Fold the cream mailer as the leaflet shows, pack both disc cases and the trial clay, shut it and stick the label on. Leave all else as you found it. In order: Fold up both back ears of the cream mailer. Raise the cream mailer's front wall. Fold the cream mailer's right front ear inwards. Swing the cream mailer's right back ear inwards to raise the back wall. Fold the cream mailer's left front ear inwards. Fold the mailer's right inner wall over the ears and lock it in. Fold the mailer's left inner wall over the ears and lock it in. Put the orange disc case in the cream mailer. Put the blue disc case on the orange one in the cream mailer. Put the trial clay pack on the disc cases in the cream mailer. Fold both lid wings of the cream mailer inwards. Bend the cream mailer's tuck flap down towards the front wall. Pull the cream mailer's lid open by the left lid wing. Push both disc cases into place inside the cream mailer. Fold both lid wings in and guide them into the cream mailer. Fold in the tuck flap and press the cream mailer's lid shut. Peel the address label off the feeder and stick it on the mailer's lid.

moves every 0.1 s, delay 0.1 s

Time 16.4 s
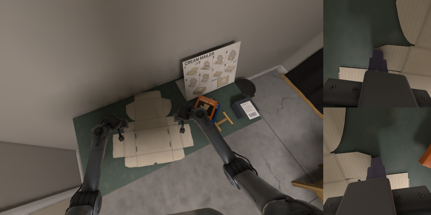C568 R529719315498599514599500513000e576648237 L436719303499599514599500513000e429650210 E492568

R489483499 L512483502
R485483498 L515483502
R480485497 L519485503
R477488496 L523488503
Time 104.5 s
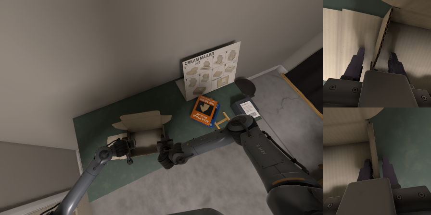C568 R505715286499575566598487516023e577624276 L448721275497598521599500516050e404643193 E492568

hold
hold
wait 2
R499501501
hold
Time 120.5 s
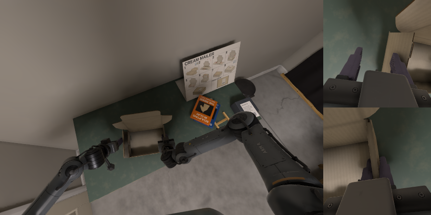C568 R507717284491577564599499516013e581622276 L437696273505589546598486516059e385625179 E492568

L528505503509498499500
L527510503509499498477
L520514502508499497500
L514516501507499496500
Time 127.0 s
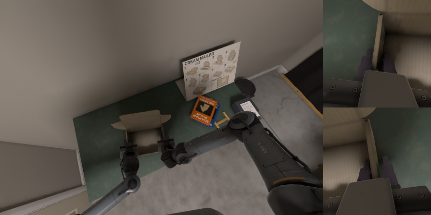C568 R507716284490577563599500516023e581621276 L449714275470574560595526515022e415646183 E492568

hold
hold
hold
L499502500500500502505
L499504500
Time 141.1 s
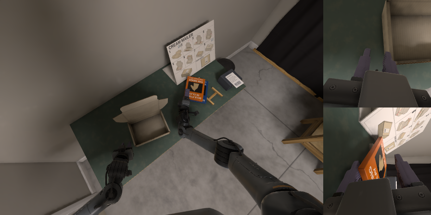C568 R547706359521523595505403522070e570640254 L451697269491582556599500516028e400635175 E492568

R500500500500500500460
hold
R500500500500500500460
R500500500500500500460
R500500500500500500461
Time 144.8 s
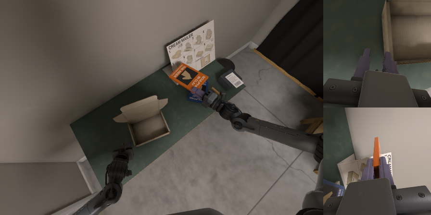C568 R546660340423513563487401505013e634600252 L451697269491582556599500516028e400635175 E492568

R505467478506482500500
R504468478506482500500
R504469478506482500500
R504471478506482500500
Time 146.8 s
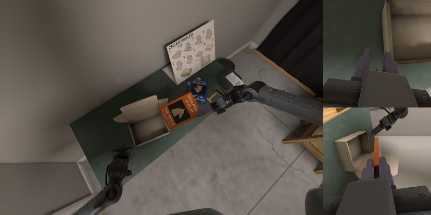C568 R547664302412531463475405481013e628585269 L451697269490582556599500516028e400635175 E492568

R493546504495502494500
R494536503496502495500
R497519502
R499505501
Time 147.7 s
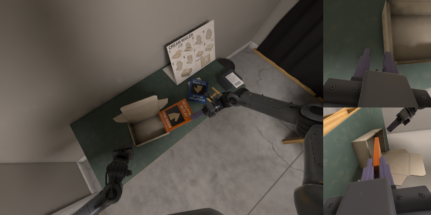C568 R545680304414535463468406487013e620593273 L451697269491582556599500516028e400635175 E492568

R484501496501501499500
R473503494502501497500
R464504493502500495500
R459505491503500494500
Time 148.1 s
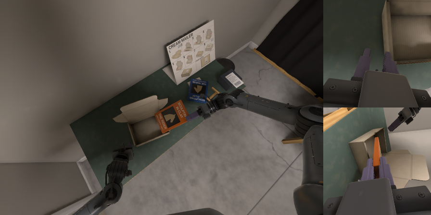C568 R536681302415538465464408486013e620594273 L451697269491582556599500516028e400635175 E492568

R459508488503500494500
R461509487503500494500
R463510487503500494500
R466509487503500494500
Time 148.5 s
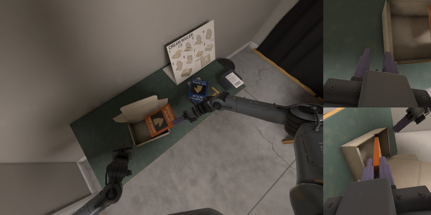C568 R518684297419548466455412482013e615597275 L451697269490582556599500516028e400635175 E492568

R469508488502501495500e486505507
R471508489502500496500
R472508489502500497500
R474509489501500497500
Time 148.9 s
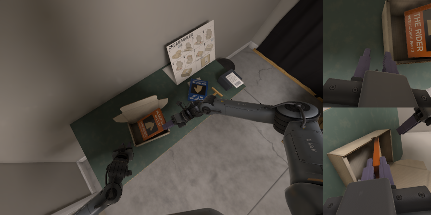C568 R503689291423556468448417479013e606601279 L451697269490582556599500516028e400635175 E492568

R478509491501500497500
R483508494
R489507496
R495505498
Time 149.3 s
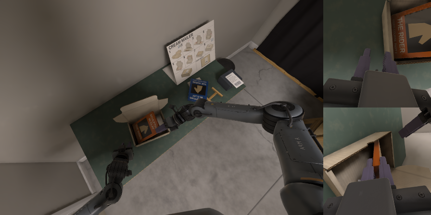C568 R495693288425558469446419478013e601604280 L451697269490582556599500516028e400635175 E492568

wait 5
R500499501
hold
hold
hold
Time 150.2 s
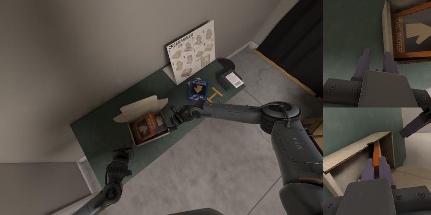C568 R495693288425558469446419478013e600605280 L451697269491582556599500516028e400635175 E492568

R500500500500500500540
R500500500500500500540
R499499500500500500540
R499499500500500500540
R500500500500500500540
R501500500500500500540
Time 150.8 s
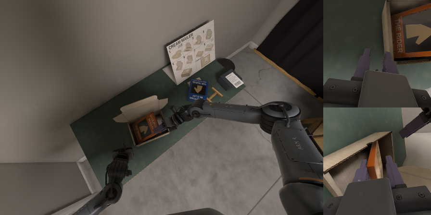C568 R494693288425559469446419478050e600604280 L451697269491582556599500516028e400635175 E492568

R500500500500500500540
R500500500500500500529
hold
hold
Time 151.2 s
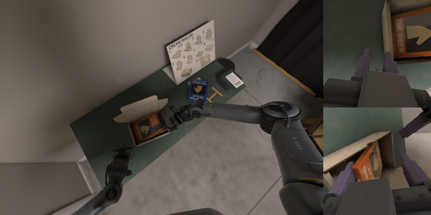C568 R494693288425559469446419478094e600604280 L451697269490582556599500516028e400635175 E492568

R500501500501500498500
R499504500503500493500
R498507499505500488500
R498509499506500485500
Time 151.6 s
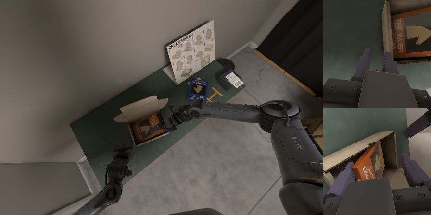C568 R494694288430565471440424476094e599604281 L451697269491582556599500516028e400635175 E492568

R498512499507500483500
R498513500508500482500
R499515500507500482500
R500517500507500483500
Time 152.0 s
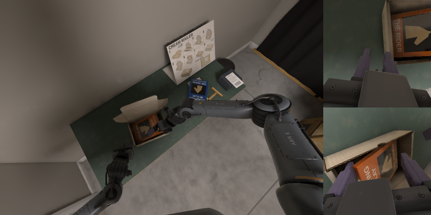C568 R493701287452585480421448468094e588601287 L451697269490582556599500516028e400635175 E492568

R500518500507500483500e465497509
R500519500507500483500
R500519501507500483500
R501520499506500484500
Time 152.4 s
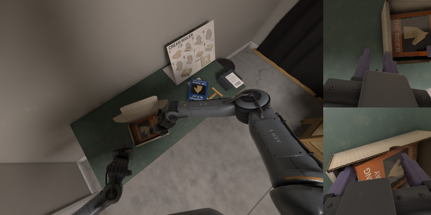C568 R494709287476596490411473464094e572601289 L451697269490582556599500516028e400635175 E492568

R500517499506500485500
R500513499506500484500
R499507500506500484500
R500502500506500485500
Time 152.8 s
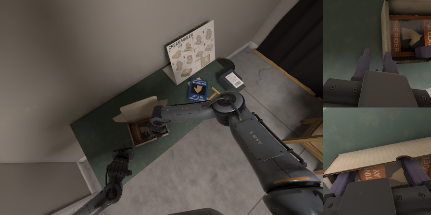C568 R493715287499600499407499463094e555603288 L451697269490582556599500516028e400635175 E492568

R503499501505500488500
R506498502503500493500
R508494503
R506487503500500500500
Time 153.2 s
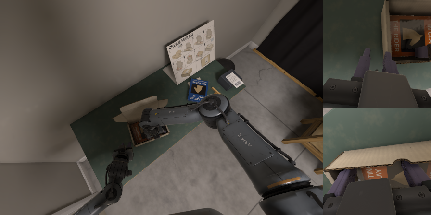C568 R495714288511599504408511463094e547603286 L451697269490582556599500516028e400635175 E492568

R502478501499499502500
R499467500498500504500
R499463500498500505500
R498468500499500504500
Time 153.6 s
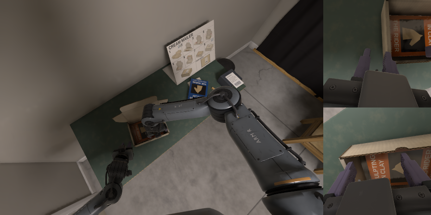C568 R496703288506600502408507462094e553597290 L451697269491582556599500516028e400635175 E492568

R498478499499500502500
R499490499499500501500
hold
hold
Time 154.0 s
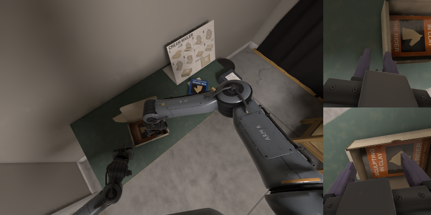C568 R496695288503600501407504462094e558592293 L451697269491582556599500516028e400635175 E492568

hold
hold
R498501500500495500460
R496501501500490500460
R494500502501485500460
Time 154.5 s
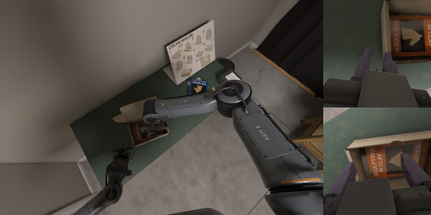C568 R495695288503600501411503456094e557592293 L451697269490582556599500516028e400635175 E492568

R494500502502483499500
R494501502502482499460e488492501
R494501503501481500460
R494500503501482500460
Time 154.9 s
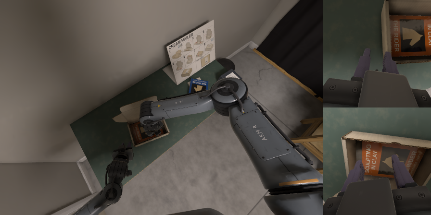C568 R492695289503600504426505433054e553589293 L451697269490582556599500516028e400635175 E492568

R494500502501482499460
R492500502501482499460
R492501502502482500467
R494501502502482500500
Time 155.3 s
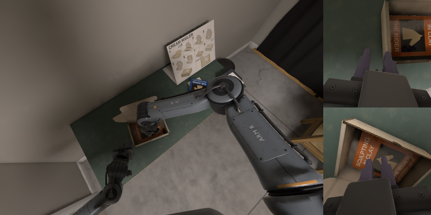C568 R487698292502600507448508415004e547589294 L449699270490582556599500517028e399637176 E492568

R494500502501481500500
R494500503501482499500
R493501502501482499500
R492501501501482500500
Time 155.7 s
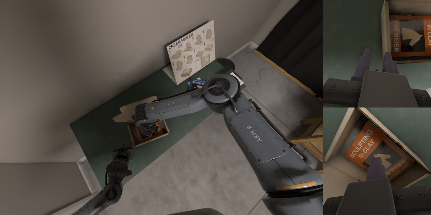C568 R484698292501600510475510404000e543586294 L449699270490582556599500517028e399637176 E492568

R494500502501482500500
R493500502502482500500
R493501502502482500500
R493501502501482500500
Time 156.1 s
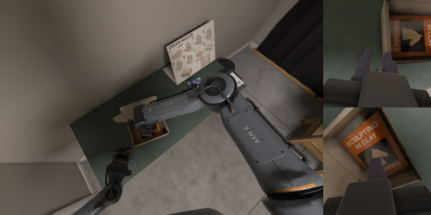C568 R481698293498599512499512401000e541584293 L449699270490582556599500517028e399637176 E492568

R493500503501482499500
R493501502501482499500e499501499
R493504501501483500500e501505499
R496511501501487500500e497509497
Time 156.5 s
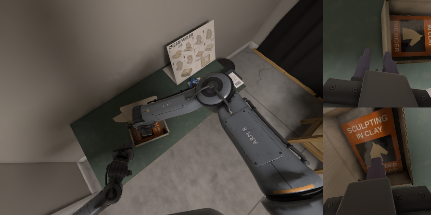C568 R480697293496599512529513405000e541582291 L451697269491582556599500516028e400635175 E492568

R497519501501492500500e497517495
R499527500e499527493
R500531500500499500500e501531491
R499529500e502529490
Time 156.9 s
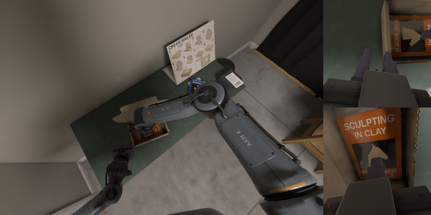C568 R479708293495599513536514408000e540592288 L451697269491582556599500516028e400635175 E492568

R500524500e500522491
R501516500
R500509500
R499504500
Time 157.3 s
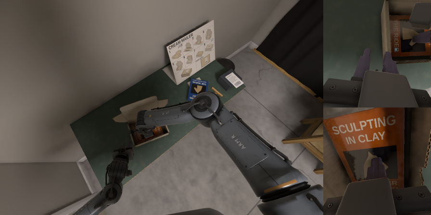C568 R479716293495599513536514408000e540599286 L451697269490582556599500516028e400635175 E492568

R500501500
R501501500
R503501501
R505501502
R506501502
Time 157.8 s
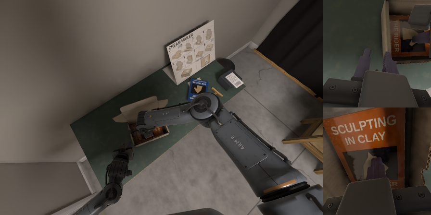C568 R479716293495599513536514408000e540599285 L451697269490582556599500516028e400635175 E492568

R505501502
R505501502
hold
R502500500
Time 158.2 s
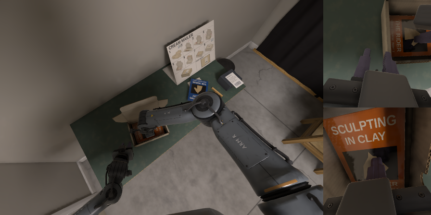C568 R481716294495599513536514408000e542599286 L451697269491582556599500516028e400635175 E492568

R501495500
R501489500
R500480501
R500474500
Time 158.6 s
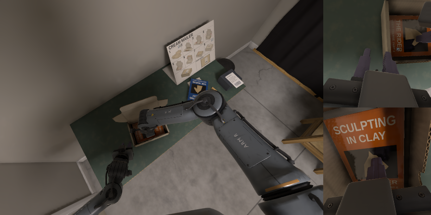C568 R482714294495599513536514408000e542597287 L451697269491582556599500516028e400635175 E492568

R500470501
R500469500
R500473500
R500479500
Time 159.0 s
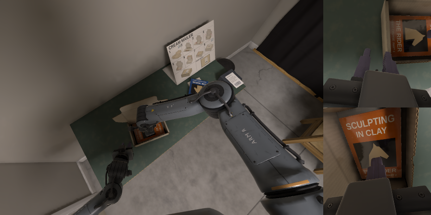C568 R482701294495599513536514408000e545589291 L451697269491582556599500516028e400635175 E492568

R500489500
R500496500
R500500500
hold
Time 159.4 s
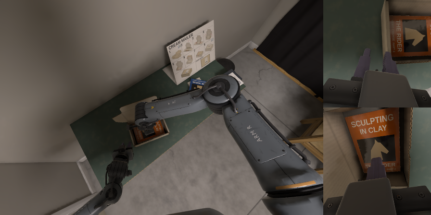C568 R482695294495599513536514408000e546585292 L451697269491582556599500516028e400635175 E492568

hold
hold
L500485500
L500471500
L500466500
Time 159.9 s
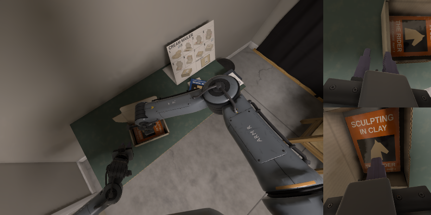C568 R482695294495599513536514408000e546585292 L451694269491582557599500516028e400634176 E492568

L500469500
L500482500
hold
L500500500
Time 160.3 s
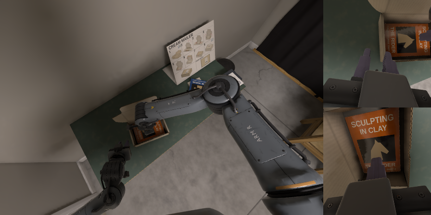C568 R482695294495599513536514408000e546585292 L451682269491582556599500516028e400635178 E492568

hold
hold
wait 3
L500500501
hold
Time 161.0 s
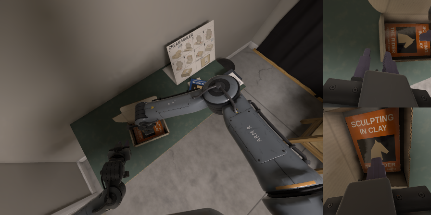C568 R482695294495599513536514408000e546585292 L451682269491582556599500516028e400636179 E492568

hold
hold
R512495496497501502500
R525490491493502503500
R538486489491503503500
